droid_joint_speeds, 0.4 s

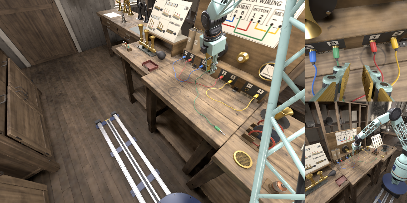R joints -17 36 96 -28 42 85, 879 145 114, 25 -25 -93, -74 -67 -2, 29. Torso joints 26. Camera 53 239 603, 61 25 -75, 37 -93 0

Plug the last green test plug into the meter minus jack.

[-0.04, -0.17, 0.38, -0.06, 0.08, 0.82, 0.83, 0.000]
